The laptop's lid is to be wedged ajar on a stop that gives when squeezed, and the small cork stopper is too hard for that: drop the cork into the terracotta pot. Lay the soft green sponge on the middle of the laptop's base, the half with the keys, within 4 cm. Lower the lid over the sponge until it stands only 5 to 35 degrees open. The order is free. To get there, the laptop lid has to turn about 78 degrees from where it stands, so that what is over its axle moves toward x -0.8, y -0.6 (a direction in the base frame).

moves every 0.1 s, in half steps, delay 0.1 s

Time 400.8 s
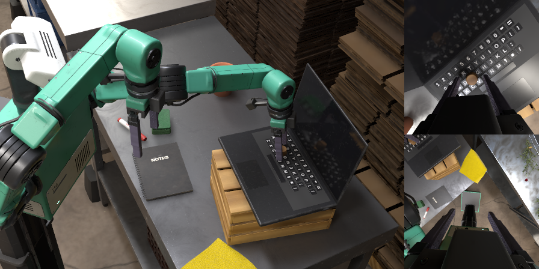C546 R476716453500600500467500406080e421681410 L565790515515599496471500404056e485714500

L496496498500500500467
hold
hold
L497500500
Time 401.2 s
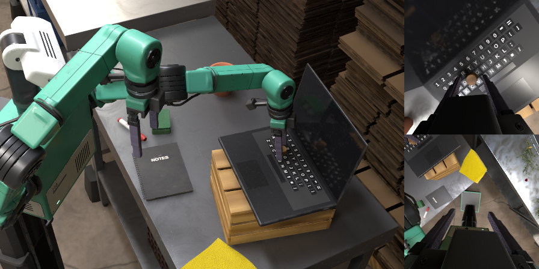C546 R476716453500600500467500406080e421681410 L565789515515599496471500404029e485714500

hold
hold
L496500501500500500493
L496500501500500500504
hold
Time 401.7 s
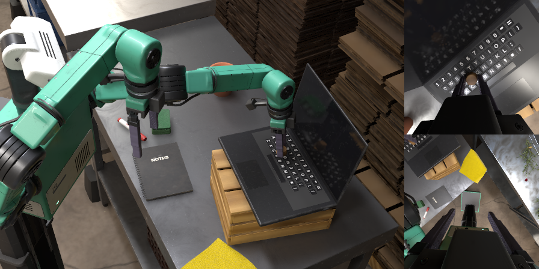C546 R475716453500600500467500406080e421681410 L565789515515599496471500404029e485714500

hold
hold
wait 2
L496486498
L496470501
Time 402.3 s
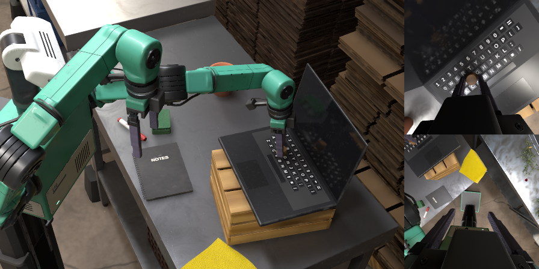C546 R476716453500600500467500406080e421681410 L565788515515599496471500404029e484714500

L493450508
L488438520502496499500
L479444542500492497500
L471460563499488496500
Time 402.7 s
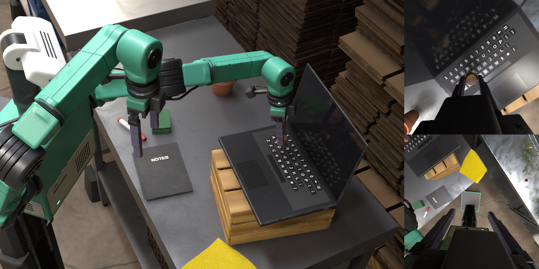C546 R476716453500600500467500406080e421681410 L563777520516599497474501403029e482708501

L465482583501484494500
L462496595501482494500e490472520
L462502601501482494500
L460504599501482494500
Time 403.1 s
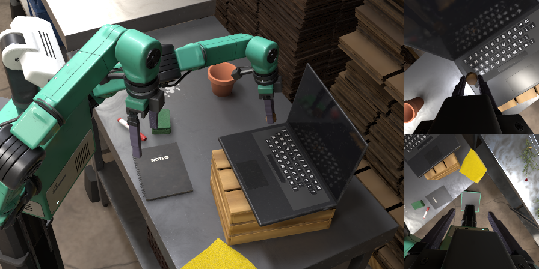C546 R475716453500600500467500406080e421681410 L556775540521598498486501401029e479701505

L459504597502482493500
L459500597502482493500
L459500597502482493500
L459502597502482493500
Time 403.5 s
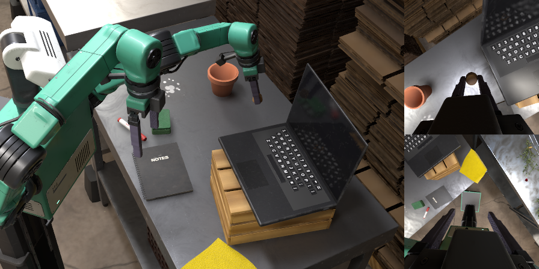C546 R476716453500600500467500406080e421681410 L547776562526596502500502400029e479698512

L459502597502482493500e500492548
L460500599501482494500e499494554
L459502600501482494500e499500554
L460502599502482493500
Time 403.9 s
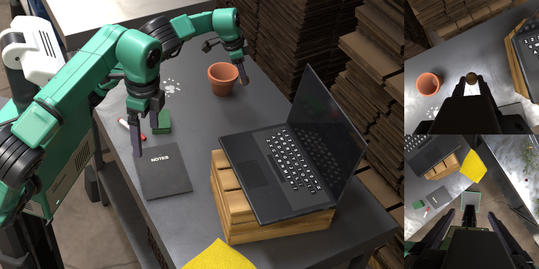C546 R476716454500600500467500406080e421681410 L538778587531595507516502401029e478697524

L461500596502480493500
L459500597502480493500
L459500597501482492500
L459504597501482492500
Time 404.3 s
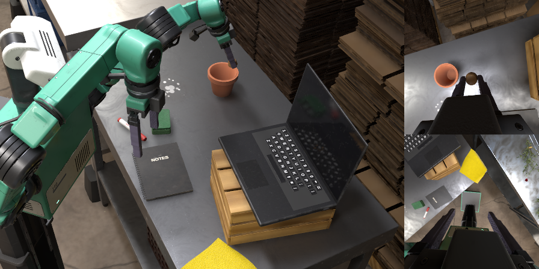C546 R476716453500600500467500406080e421681410 L531778606534593511528501404029e477699537

L461514596502482493500
L466528590502484493500
L475552570502488496500
L484570551502490496500
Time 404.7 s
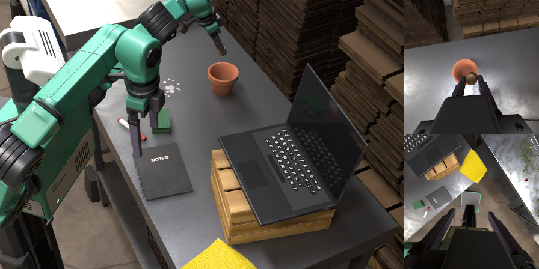C546 R475716454500600500467500406080e421681410 L523785626536592515539500408029e476707550

L494576528e493538541
L502572509502498499500e496536531
L503554500
L500534497
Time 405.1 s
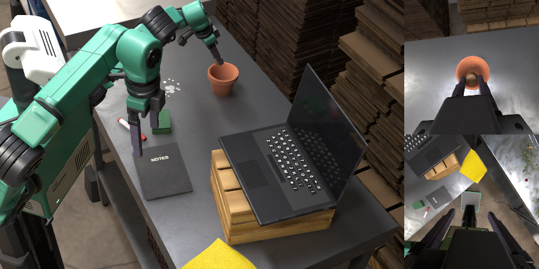C546 R476716454500600500467500406080e421681409 L523801630536592517542500409029e475715557

L499514496
hold
L496498498
hold
L499500498
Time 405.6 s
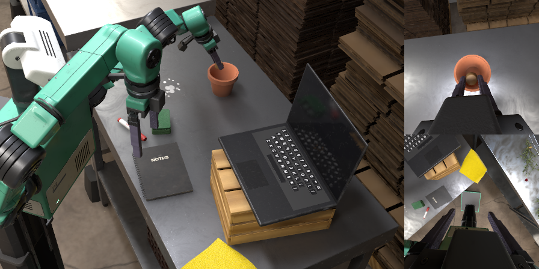C546 R475716453500600500467500406080e421681409 L524803630537591517542500409029e475716558

L502510499
L506522501
L512532503
L515540503
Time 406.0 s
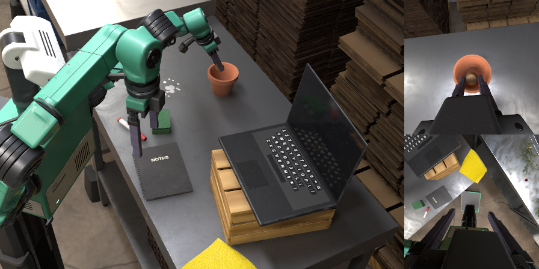C546 R476716453500600500467500406080e421681409 L525807631536592517541500409029e475720560

L514536505
L508526504500498497511
L503512500
L498500497500500500500
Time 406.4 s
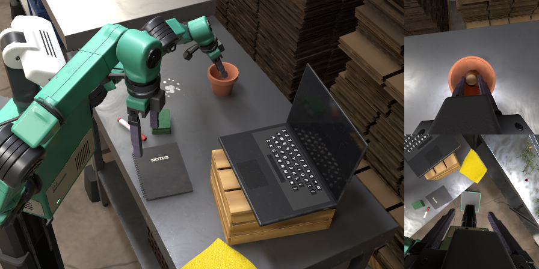C546 R476716454500600500467500406080e421681409 L528815632537591517542500409040e475726562

L496496495
hold
hold
hold
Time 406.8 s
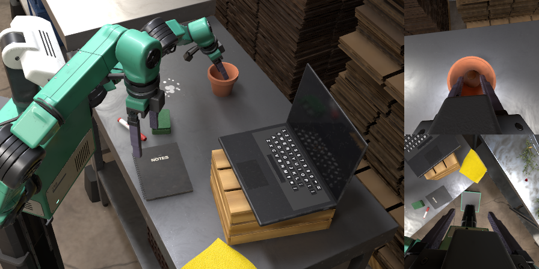C546 R475716453500600500467500406080e421681409 L528815632537591517542500409040e475726562

L492486496
L485468494
L480448490
L476436486500502500500
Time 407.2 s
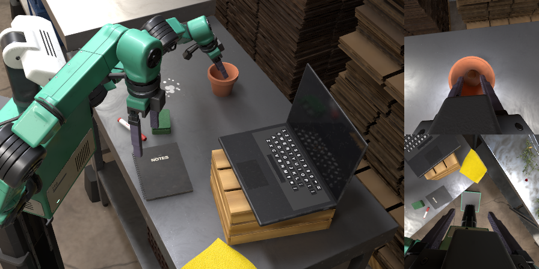C546 R476716454500600500467500406080e421681409 L527811631537591517542500409040e475720560

L474440482501508502500
L471452479501516502504
L469470476501526502500
L466486473501532504506
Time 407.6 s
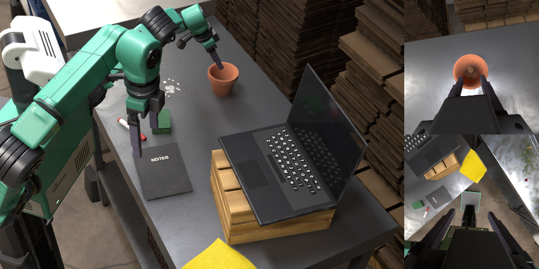C546 R476716453500600500467500406080e421681410 L521799626538591514531501405044e474710556

L465496469502536506500
L464502467502536503503
L466502466502536503500e484482505
L466504466502538506503e484484505
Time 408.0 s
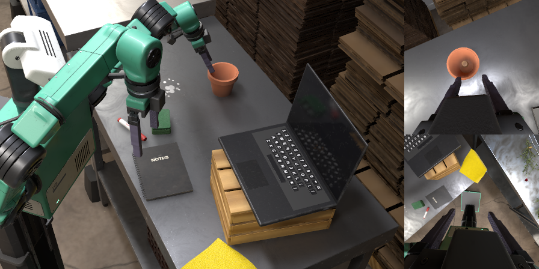C546 R476716454500600500467500406080e421681410 L514799621538592506507503400050e471705555

L464506467502538506500e488488501
L463506468501536504503
L464504467502536503500
L464504467502536503503
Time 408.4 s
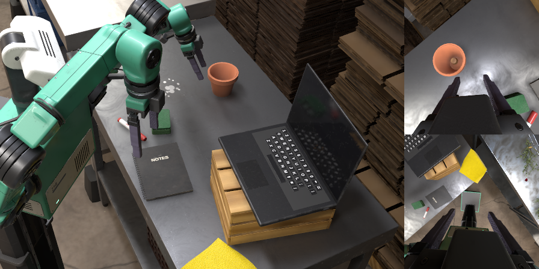C546 R476716453500600500467500406080e421681410 L506800613535594496475505403056e468702555

L464506467501536504500
L463506468502536506503
L463504468504536505500
L463504468502538503503
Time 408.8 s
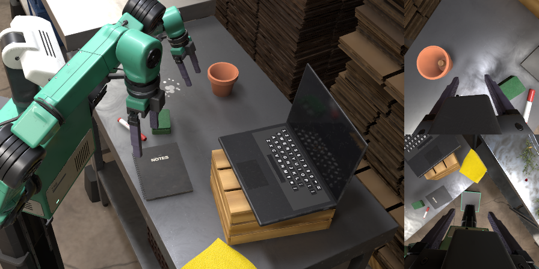C546 R476716453500600500467500406080e421681410 L500802607530595490452506412062e466699555

L463506468501538504500
L464506470502536506503
L464506470502536506500
L463504468502536503504
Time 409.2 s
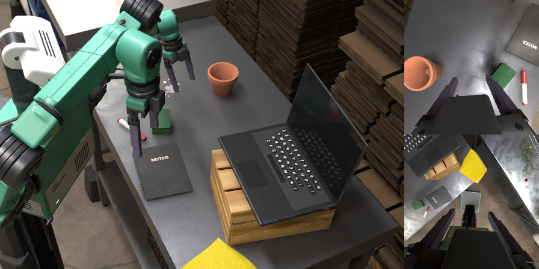C546 R475716453500600500467500406080e421681410 L492803600523596484429505430068e465698554

L463504468502536503500
L461506469501536504504
L461508469501536504500
L464510470504536505504
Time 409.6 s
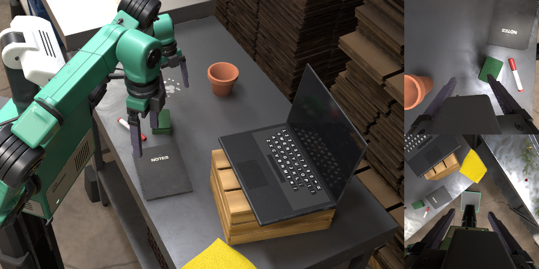C546 R476716453500600500467500406080e421681410 L484805594515597480412504452076e464695552

L464514470504536505500
L464516470501536504500
L468520475501532504500
L471524479502528503500
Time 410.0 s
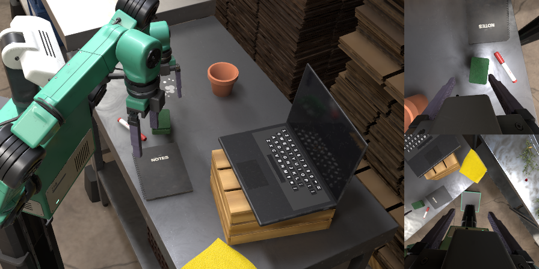C546 R476716453500600500467500406080e421681410 L477809587506598479403502478080e463694552

L479526486501520502500
L487524490501510502500
L494514495
L496502498500500500500
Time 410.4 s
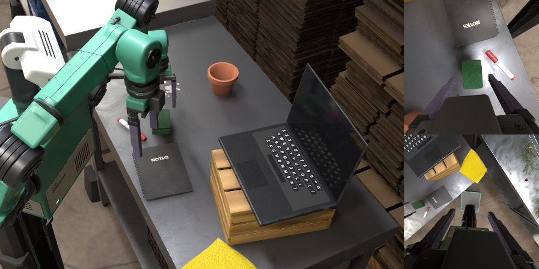C546 R476716454500600500467500406080e421681410 L473814584502598480400500490080e463696554

L496498498
hold
L498500497
L499510498
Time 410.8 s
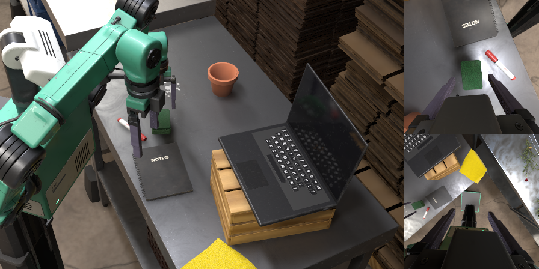C546 R476716453500600500467500406080e421681410 L473815584502598480400500490080e463696554

L497522500
L498536501
L499546498500502500500
L499550498
